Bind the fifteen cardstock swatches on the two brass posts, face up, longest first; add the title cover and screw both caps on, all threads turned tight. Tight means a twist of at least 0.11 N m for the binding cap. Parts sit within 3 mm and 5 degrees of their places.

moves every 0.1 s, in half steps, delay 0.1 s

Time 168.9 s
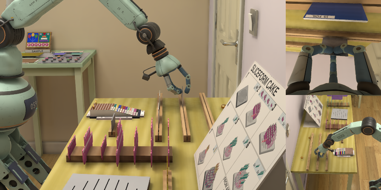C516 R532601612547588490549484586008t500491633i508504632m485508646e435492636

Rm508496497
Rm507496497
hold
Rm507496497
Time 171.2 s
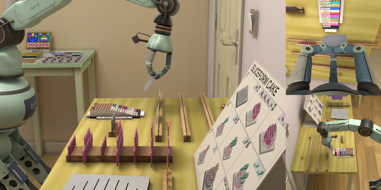C516 R505582602474596490550522584003t500490633i509504633m493505644e439500632

R427528484499504540500
R430534486499506538500
R432540488499506538500
R436542490499504538500
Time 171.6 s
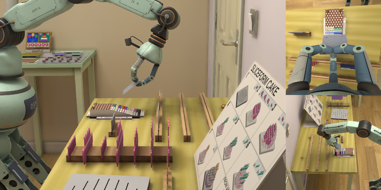C516 R488587599449585491545536582003t500490633i509504633m493505644e441506629

R444544494499504538500
R452546496499506538500
R460544497501504536500
R478526497501502522500
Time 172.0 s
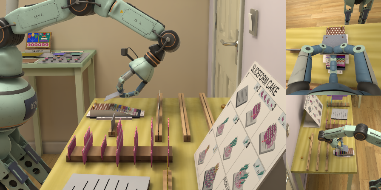C516 R475596597426567493536548580003t500490633i509504633m493505644e445518626

R492510498
hold
hold
R484496501502500498500
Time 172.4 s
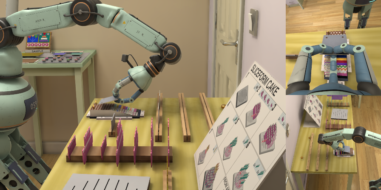C516 R472599596420560493532551580003t500490633i509504633m493505644e447525625

R468492501504500496500
R462492501504502496500
R466498501502502496500
R482500501502500498500
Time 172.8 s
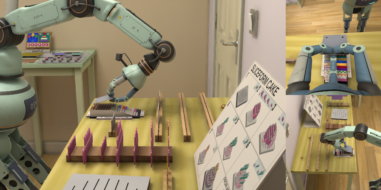C516 R466598597421561495533549581003t500490633i509504633m493505644e444516625

hold
R500500500
hold
hold
R500502502
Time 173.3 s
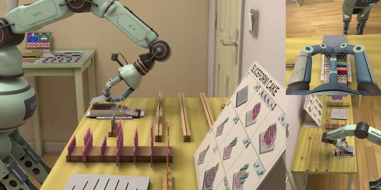C516 R464598597422562496534548581003t500490633i509504633m493505644e443513625

R500506502
R500510500
R502510500
R502510500
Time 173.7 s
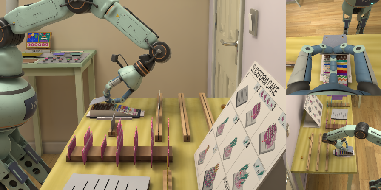C516 R464600597422562496534548581003t500490633i509504633m493505644e443514625

R500510500
hold
R500502500
hold
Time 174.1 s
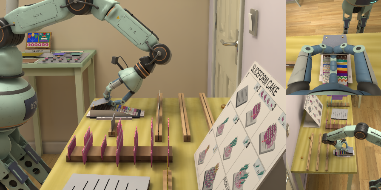C516 R464601597422562496534548581003t500490633i509504633m493505644e444515625

hold
Rm496502500
hold
Rm496502500
Rm496502500
Rm495503501
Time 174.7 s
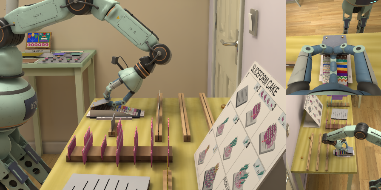C516 R464601597422562496534548581005t500491633i508504633m489506644e444515625

Rm496502502
Rm498501502
hold
Rm501499501
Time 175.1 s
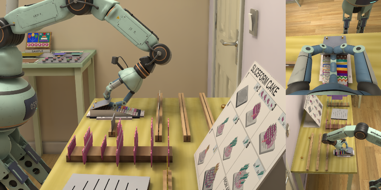C516 R464601597422562496534548581008t500491633i508504633m485509645e444515625

Rm502499501
Rm501500501
Rm500500501
R502500500m499500500
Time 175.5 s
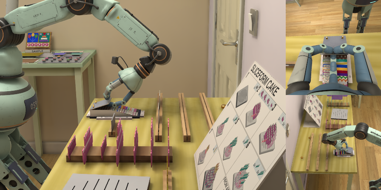C516 R464601597422562496534548581007t500491633i508504633m486508647e444515625

R510500500
R520500499
R526500499
R528500497500500496500
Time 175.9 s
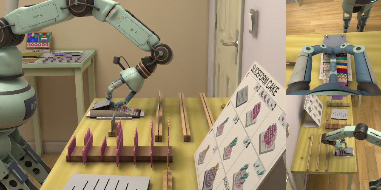C516 R466601597422562496534548581008t500491633i508504633m485508647e445517625

R520492495499500484500
R512484492501498472500
R514480488501498464500
R517482483501498462500
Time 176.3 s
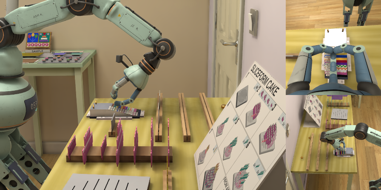C516 R471600596429571495538544581008t500491633i508504633m485508647e443513625

R523484477501498464500
R527486475501498464500
R531488471501498462500
R533488471501498462500
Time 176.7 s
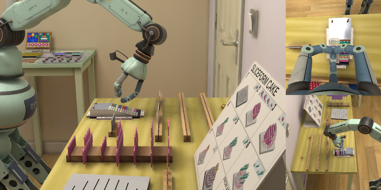C516 R477597591451587495548531582008t500491633i508504633m485508647e437500624

R535488469501498464500
R537486465501498464500
R541486463501498464500
R543488463501498462500
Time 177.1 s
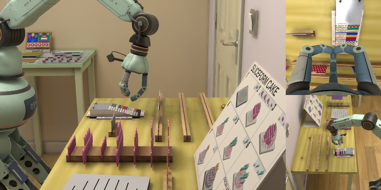C516 R485595584477597496553516583008t500491633i508504633m485508647e431492622

R545488461501498462500
R545490461501498462500
R545492461501498462500
R545494463499498464500
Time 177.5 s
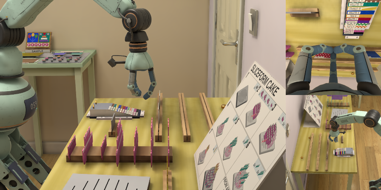C516 R496593576505600497554500584008t500491633i508504633m485508647e427489619

R541498465501500464500
R537504471501500462500
R527516477501500462500
R514524486501500464500
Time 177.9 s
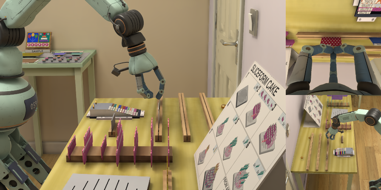C516 R506592568532595498551485584008t500491633i508504633m485508647e424489615

R504518492499500478500
hold
hold
hold
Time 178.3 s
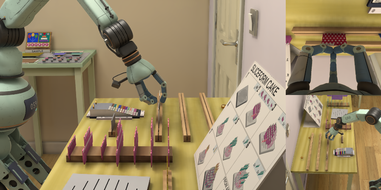C516 R508595566547588498548476584008t500491633i508504632m485508647e423489613

R500516500
R502530500
R504534500
R506528500
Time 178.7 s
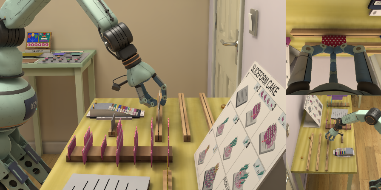C516 R508598566547588498548476584008t500491633i508504633m485508647e424491612

R504516500
hold
hold
hold
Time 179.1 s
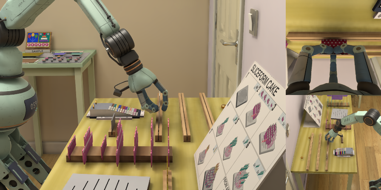C516 R509602566547588498548476584008t500491633i508504632m485508647e425493611

Rm509495495
hold
Rm508496496
Rm507496497
Rm507496497
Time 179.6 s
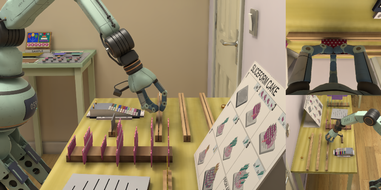C516 R509602566547588498548476584003t500491633i508504632m491505643e425493611

hold
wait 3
R500480500
R498460502500500502500
R486458508502500514500
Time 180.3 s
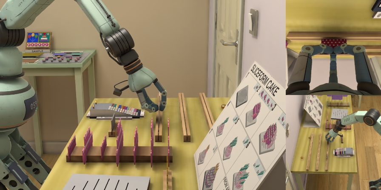C516 R509600566547588498548476584003t500490633i508504632m492504644e425492611

R476466513505502528500
R470478515505504534500
R469486517503504538500
R469492519503502538500
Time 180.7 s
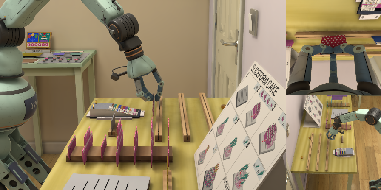C516 R504593569532595499553483583003t500490633i509504632m493504644e424489614

R469496519503502538500
R469498521503504538500
R469500523503504538500
R469500525503502538500
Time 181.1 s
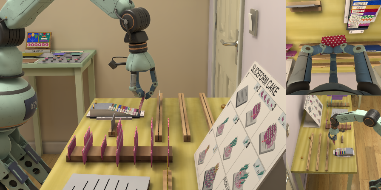C516 R496592573504600501558497581003t500490633i509504632m493504644e427492616

R471502527503502538500
R471504529503504538500
R471504531503502538500
R469504533501502538500
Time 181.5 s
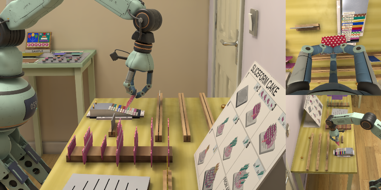C516 R489592579476597503559512580003t500490633i509504632m493504644e433498617

R469506537501502538500
R471508541499502538500
R471510545499502538500
R471514545499500538500
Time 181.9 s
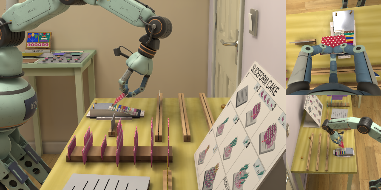C516 R481593586450587503554528579003t500490633i509504632m493504644e438507619

R469520543497500536500
R465532535497500536500
R463538523499502534500
R476528511501502522500
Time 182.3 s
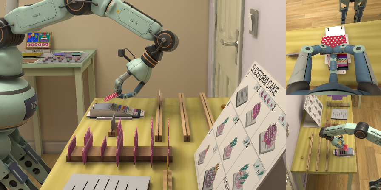C516 R473596595429570502544543578003t500490633i509504632m493504644e444517623

R492510502
hold
hold
R484496499500500498500
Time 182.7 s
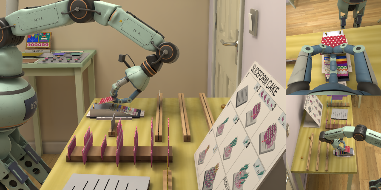C516 R470600597422563502541547578003t500490633i509504632m493504644e445522623

R468492499502500496500
R462492501502500494500
R468496501502500494500
R482498501
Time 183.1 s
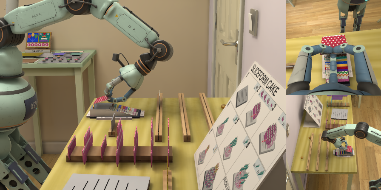C516 R464599597424565503542546578003t500490633i509504632m493504644e442513623

R494500500
hold
hold
R502504500
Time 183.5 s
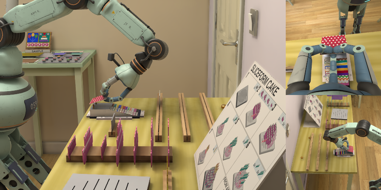C516 R462598597425566503543545579003t500490633i509504632m493504644e441510623

R502508500
R502510500
R500510500
R500510500
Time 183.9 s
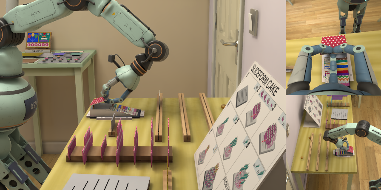C516 R462600597425566503543545579003t500490633i509504632m493504644e442511623

R500510500
hold
hold
hold
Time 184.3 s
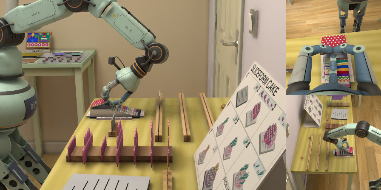C516 R462602597425566503542545579003t500490633i509504632m493504644e442512623

Rm496502500
hold
Rm496502500
Rm496502500
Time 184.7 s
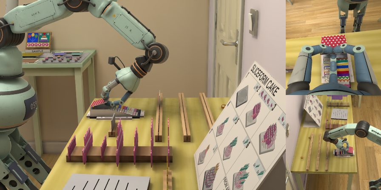C516 R462602597425566503542545579004t500491633i508504633m490506644e442512623

Rm495503501
Rm496502502
Rm498502502
Rm499501502
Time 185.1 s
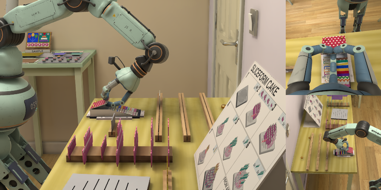C516 R462602597425566503543545579007t500491633i508504633m486508645e442512623

Rm499501502
Rm499502502
Rm498503502
Rm497503502
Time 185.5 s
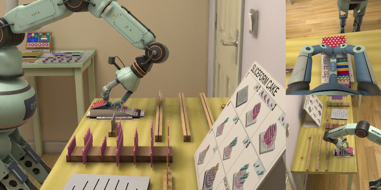C516 R463602597425566503543545579007t500491633i508504633m486508646e442512623

R502502502m496504501
R508500502m495504501
R516498499m496504500
R524498497m496503500
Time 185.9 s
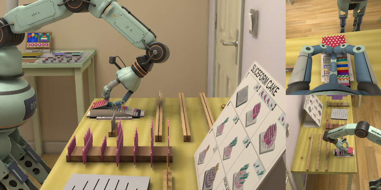C516 R464601597425566503543545579009t500491633i508504633m484510647e442513623

R526500499500500498500m498500499
R518496501500500486500m501498499
R508486502499498472500m502497500
R506482504501496466500m503498501
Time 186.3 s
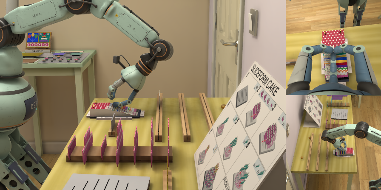C516 R468601597430571503545542579010t500491633i508504633m483510646e443514623

R512486506501496466500
R518488505501498464500
R520488507501498464500
R526488509501498464500
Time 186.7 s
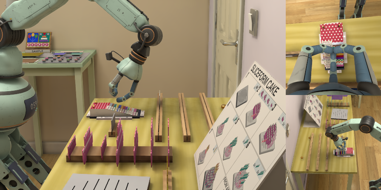C516 R472598598451587502553528580008t500491633i508504632m485509647e436498625

R530490511501498464500
R534490513503496464500
R536490515501496464500
R543492517501498464500
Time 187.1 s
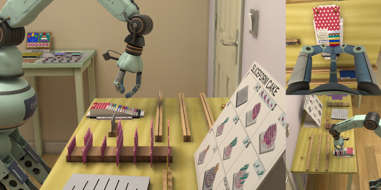C516 R480596601476597502556512582008t500491633i508504632m485509647e429487628

R547490521501498464500
R549490520499498466500
R553490520497498464500
R555492522497498464500
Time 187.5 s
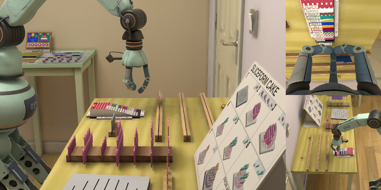C516 R491594605502600502556497583008t500491633i508504632m485509647e424481631

R559492526497498464500
R559498526497498464500
R557504526497498464500
R547516523497498464500
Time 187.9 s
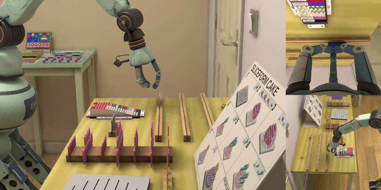C516 R504593610528596500553485584008t500491633i508504632m485509647e423478634

R535526517497500466500
R516520505495500480500
R504508500498500492500
hold
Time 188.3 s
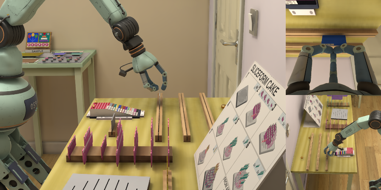C516 R511597613546589497548477585008t500491633i508504632m485509647e424479635

hold
R500516500
R500530500
R504534500
